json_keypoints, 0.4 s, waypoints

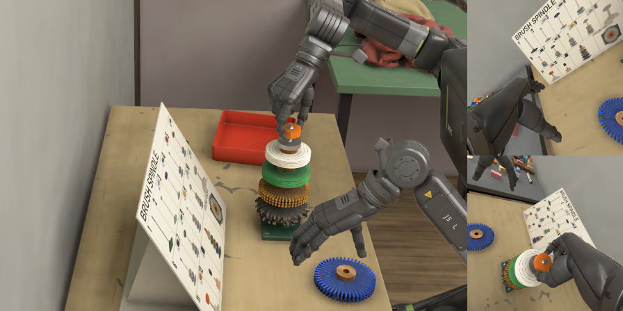R 490 73 249, 0 0 -100, 73 68 0, 23, tips 16 21 124, 14 72 125, 6 45 63, -10 42 56, -22 42 51. L 453 401 185, 0 0 -100, -100 0 0, 96, tips 15 12 123, 21 -106 124, 4 -106 125, -13 -107 122, -28 -104 102. Base. Camera 724 1479 1027, -7 -85 -51, -100 5 6
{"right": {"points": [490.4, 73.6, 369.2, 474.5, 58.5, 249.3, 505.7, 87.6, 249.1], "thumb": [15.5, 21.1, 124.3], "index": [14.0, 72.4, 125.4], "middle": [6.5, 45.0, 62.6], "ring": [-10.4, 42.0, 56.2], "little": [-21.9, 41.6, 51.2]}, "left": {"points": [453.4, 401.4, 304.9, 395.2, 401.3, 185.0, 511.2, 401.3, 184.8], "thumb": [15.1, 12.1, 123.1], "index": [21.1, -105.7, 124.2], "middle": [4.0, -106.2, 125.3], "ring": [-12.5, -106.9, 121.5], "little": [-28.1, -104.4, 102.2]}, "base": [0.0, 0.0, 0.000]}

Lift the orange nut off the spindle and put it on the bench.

{"right": {"points": [490.4, 72.9, 370.9, 481.9, 61.8, 250.9, 498.5, 83.8, 250.9], "thumb": [16.4, 40.6, 120.1], "index": [18.0, 51.4, 119.4], "middle": [6.5, 45.0, 62.5], "ring": [-10.7, 42.2, 56.0], "little": [-21.1, 40.8, 51.9]}, "base": [-0.1, 0.0, 0.000]}
